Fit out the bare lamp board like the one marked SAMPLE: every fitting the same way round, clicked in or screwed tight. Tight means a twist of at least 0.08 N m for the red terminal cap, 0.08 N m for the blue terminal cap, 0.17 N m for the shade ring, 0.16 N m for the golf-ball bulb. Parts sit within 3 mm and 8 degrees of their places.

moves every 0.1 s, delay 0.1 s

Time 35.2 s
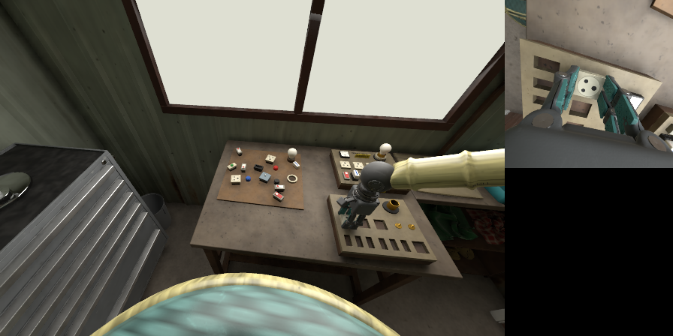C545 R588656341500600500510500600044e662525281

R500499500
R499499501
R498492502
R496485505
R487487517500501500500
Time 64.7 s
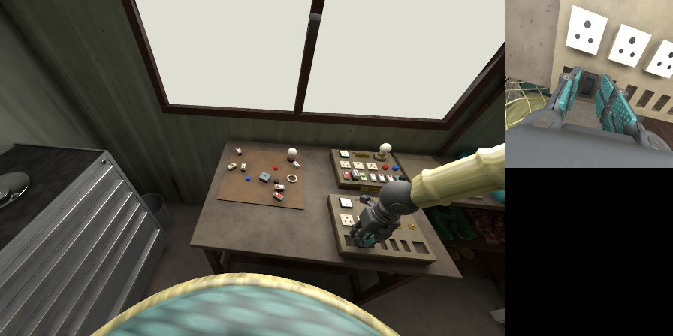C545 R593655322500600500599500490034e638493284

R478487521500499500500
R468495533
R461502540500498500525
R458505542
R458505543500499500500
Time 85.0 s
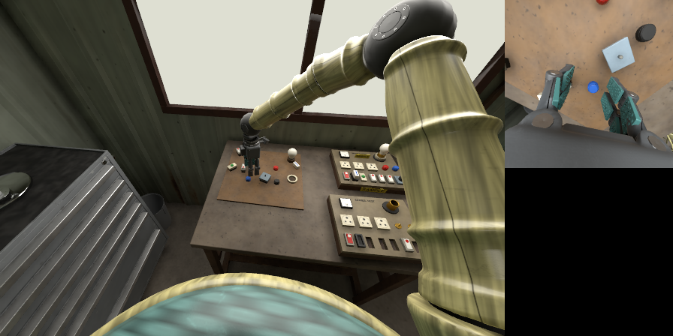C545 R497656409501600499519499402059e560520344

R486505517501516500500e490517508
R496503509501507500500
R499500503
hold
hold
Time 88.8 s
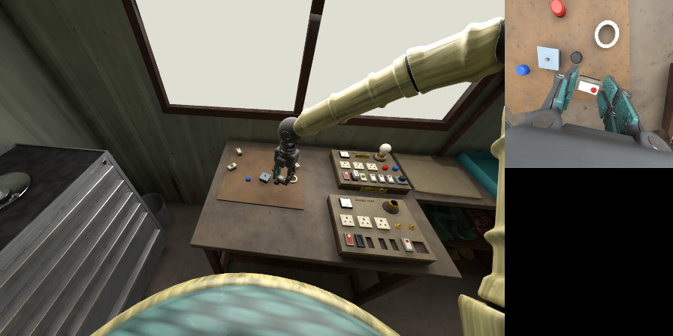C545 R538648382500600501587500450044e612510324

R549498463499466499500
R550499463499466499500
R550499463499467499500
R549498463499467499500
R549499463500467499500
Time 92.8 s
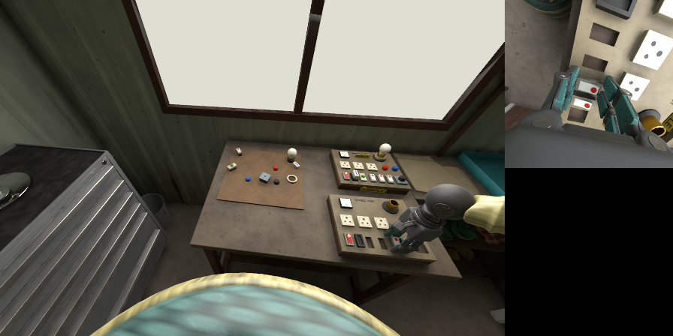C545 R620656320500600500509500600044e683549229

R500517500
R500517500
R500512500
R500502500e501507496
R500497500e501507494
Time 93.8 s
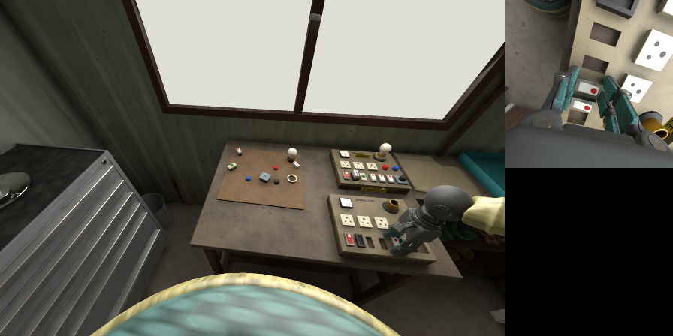C545 R620656320500600500509500600049e683550229

hold
R499499500
R499492500
R497484502500501500500
R487484509500502500500
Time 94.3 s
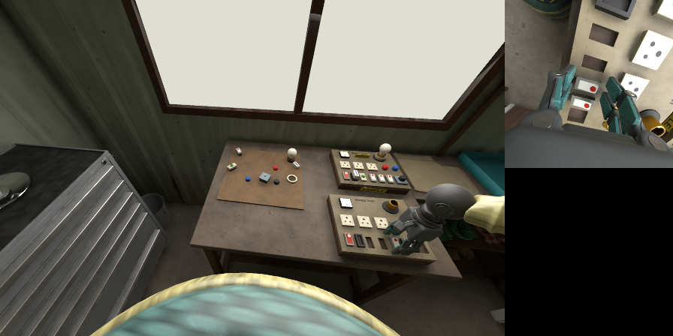C545 R620654320500600500509500600055e683550228

R478488515500503499500
R470494521500504500500
R464498524500505500500
R461501526500506500500
R456502530500507501500
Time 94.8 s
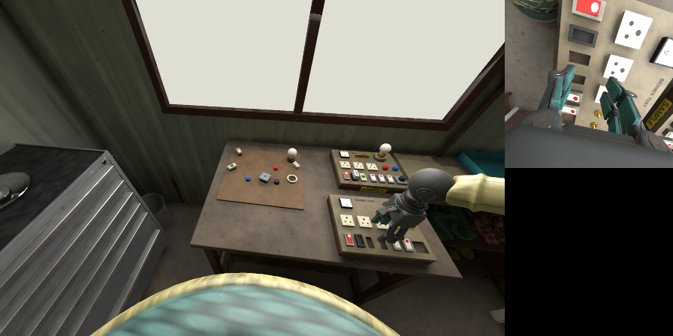C545 R608649328501600500516500599055e677533249

R451503534501507501500
R448503536501508501500
R447503536501508501504
R447503536501508501500e462494560
R447503535500508501500
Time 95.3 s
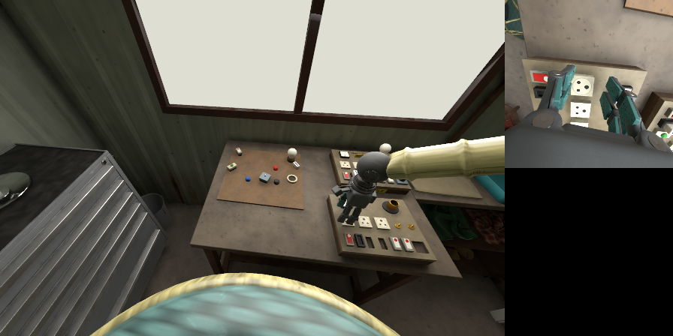C545 R582650346501600500530500595056e657521287

R448503535500508501500
R448503536501508501500
R448502536501508501500
R448502536501508501500
R448503537501508501500
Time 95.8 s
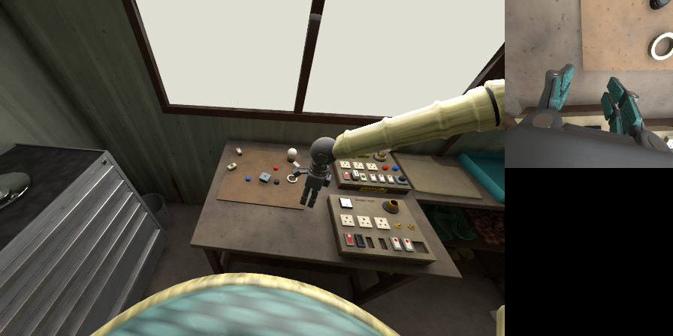C545 R551652367501600499545500589059e628521320

R449503536501508501500
R449503536501508501500
R449502536501508501500
R449502536501508500500
R449503536501508500500
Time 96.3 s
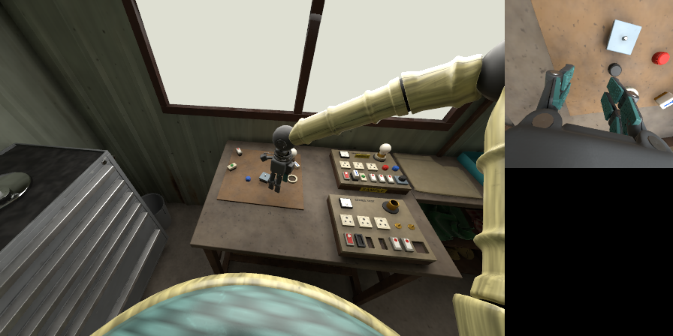C545 R525654385500600499557500582059e608525335

R449503537501508500500
R449503536501508500500
R449502536501508501500
R450502536501508501500
R452503536501508500500e450518514
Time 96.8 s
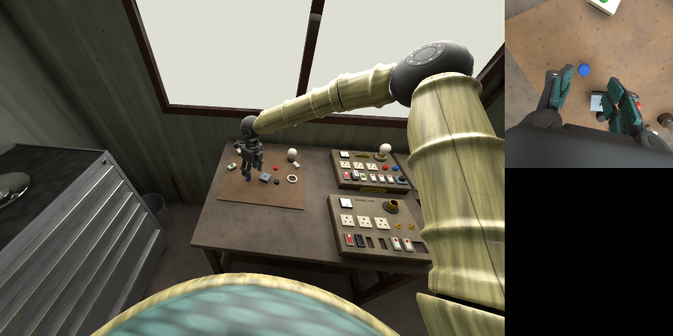C545 R497656404500600499568500573059e581535348

R454503534501508500500
R464503526501506500500
R479504517501504500500
R492503509
R499501503
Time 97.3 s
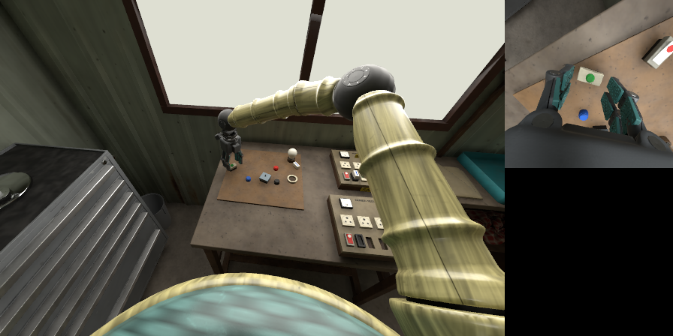C545 R475658419501600499577500564059e559545354

hold
R501500500501500500500
hold
hold
R500502500
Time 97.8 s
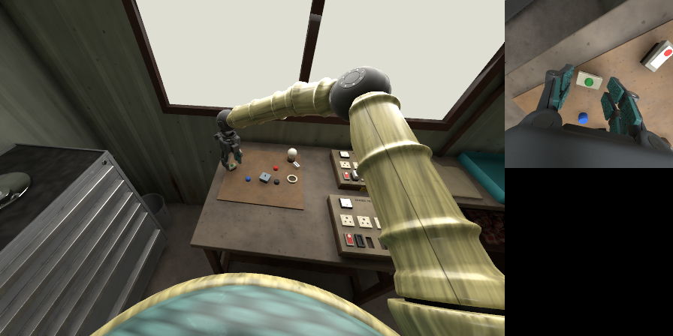C545 R475659419500600500577500564059e558546354

R500506499
R500509499
R499509499
R499506499
hold
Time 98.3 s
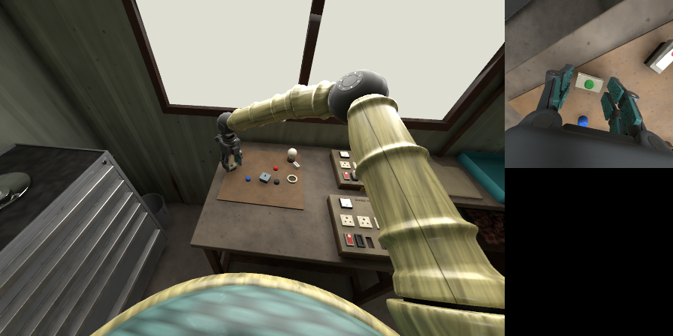C545 R475662419500600500577500564059e558547354

hold
R500499500500500500473
hold
R500500500
hold
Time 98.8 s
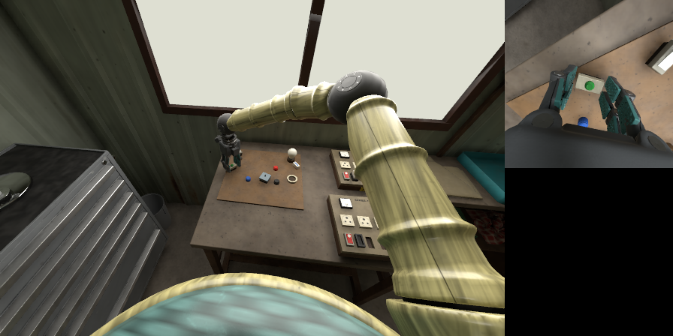C545 R475662419500600500577500564044e558548354

hold
hold
R500491499
R503482498
R514476490500498500500
R526477480500495500500
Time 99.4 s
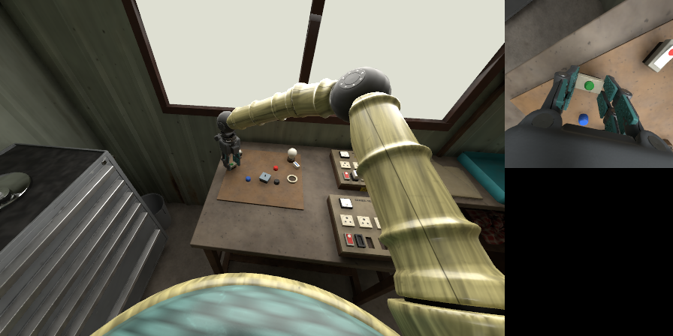C545 R475659419500600500577499564044e559545353

R538483471500493500500e541471487
R547492464499492500500e548473484
R550496461499491500500
R551496461499491500500
R551496461499491499500
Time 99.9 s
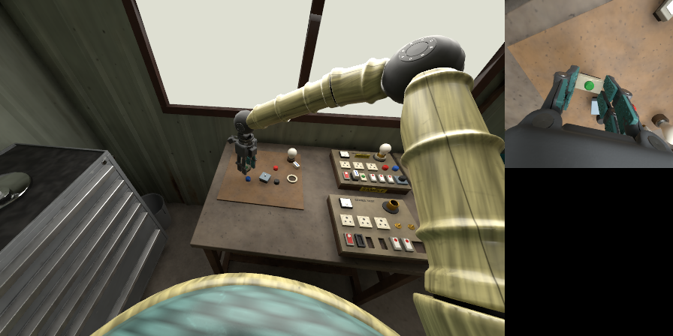C545 R496651403500600501568499573044e582530346

R551497460499491499500
R550497461499491499500
R551497461499491500500
R551497461499491500500e547487469
R551496461499491499500e545488467
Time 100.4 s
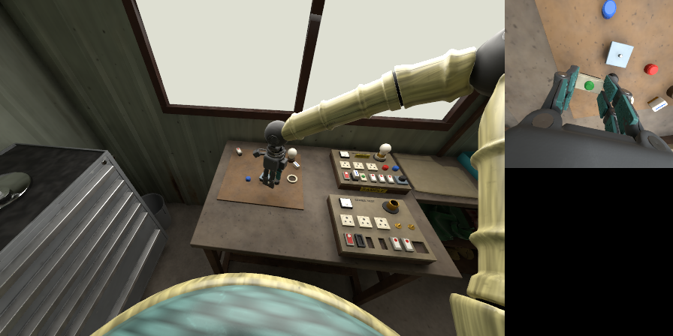C545 R524649381500600501555499584044e609522333

R550496461499491499500e545492465
R551497460499491499500
R552497461499491499500
R551497461499491499500
R551497461500491499500
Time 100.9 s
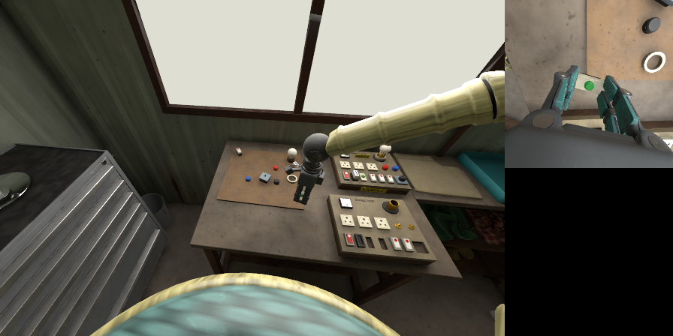C545 R554647358500600501538500592044e640517307

R551496460500490499500
R552496460499491499500
R551497461499491499500
R550497462499491499500
R549497462499492499500
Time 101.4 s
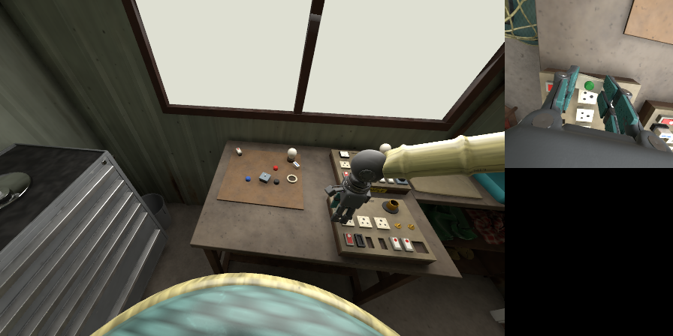C545 R579645339499600501523499597044e661521280

R546501464499492499500
R541507468499493498500e528535439
R527514480499495498500e517527464
R512518491
R503513498
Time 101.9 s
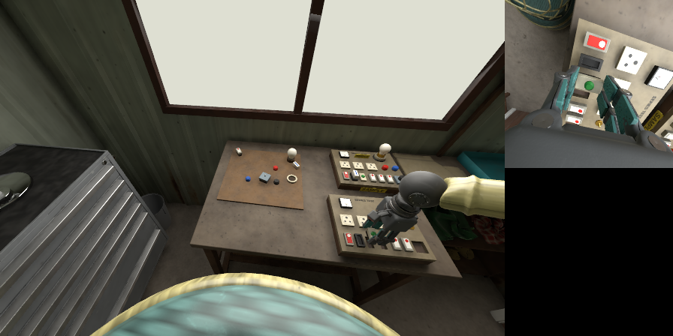C545 R600647322499600501510499600044e677536247

hold
hold
hold
hold
hold
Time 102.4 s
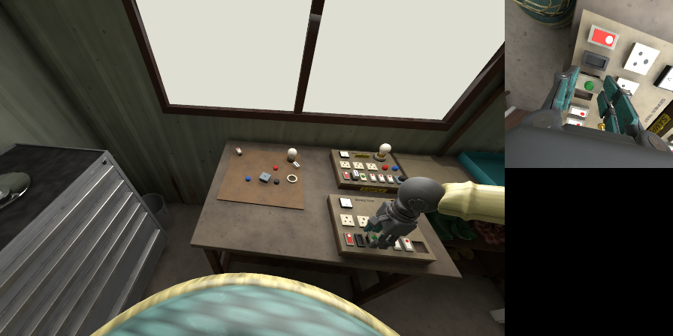C545 R602651321500600500509500600044e678537248

hold
hold
R499500500
hold
hold
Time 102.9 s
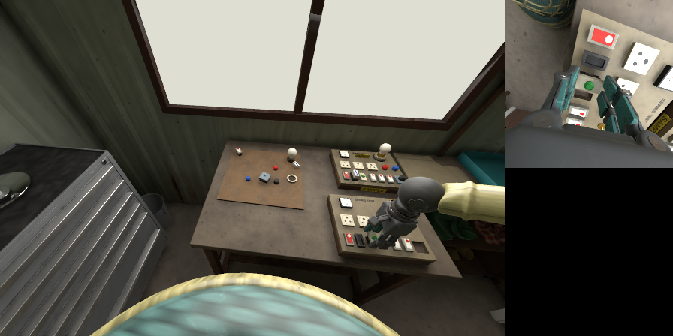C545 R601651321500600500509500600044e678537247

R500501500
R501504500
R500507500
R499509500
R499512500
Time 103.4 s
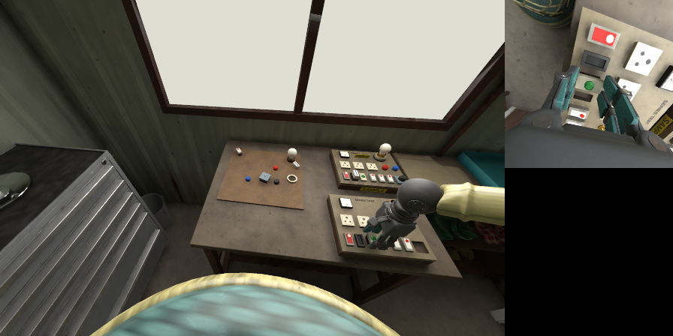C545 R602652321500600500509500600044e678537248

R499515500
R499515500
R499516500
R499517500
R499514500
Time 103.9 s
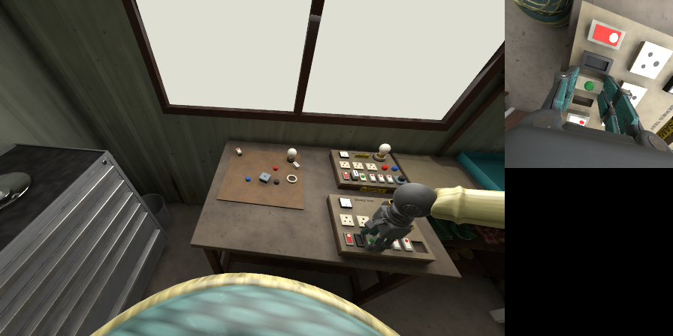C545 R602657322501600501509499600045e678538253

R500505500
R500497500
R500495500
hold
hold
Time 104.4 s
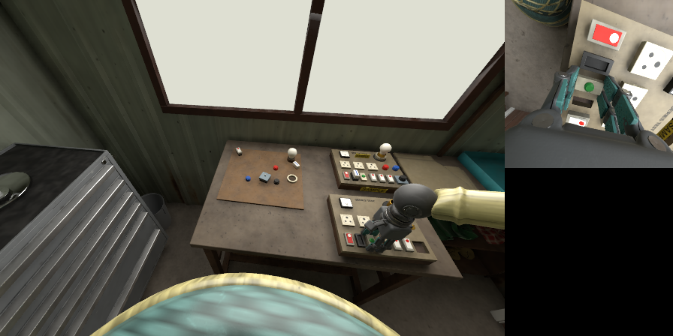C545 R602656321501600500509500600044e677537251

hold
R499495500500500501511
hold
hold
hold
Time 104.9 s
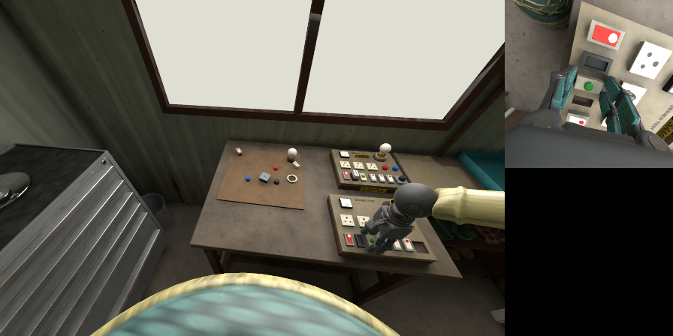C545 R602656321500600500509500600056e678537250

R499496501
R499488502
R492483508500499500500
R481484519500497499500
R470490532500496499500
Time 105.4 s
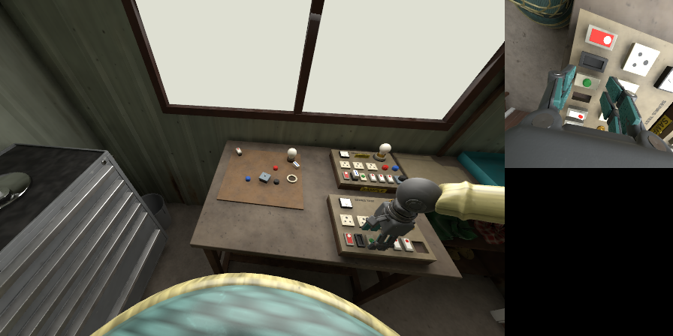C545 R599650324500600501508500600055e674532256

R461497541500495500500e471478566
R457502544500495501500
R456503545500495501500
R456502546501494501500
R456502546501494501500
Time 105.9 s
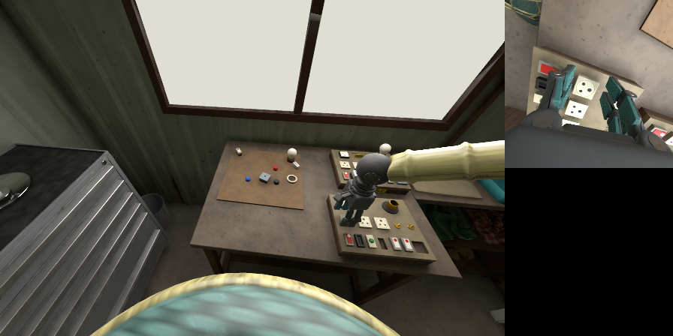C545 R580649344501600500500500600055e659523286

R456502546501495501504
R457502546501495501500
R457502546501494500500
R456502546501494500500
R456502546501495501500
